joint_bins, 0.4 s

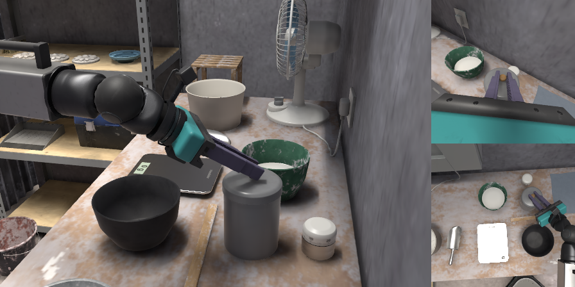R joints 52 89 145 39 -47 130, 664 -596 168, 78 -26 -58, -31 -95 0, 19. Torso joints 691. Camera 245 -1121 536, 49 76 -43, 84 -55 -1

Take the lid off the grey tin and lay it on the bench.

128 136 128 124 122 135 0 128
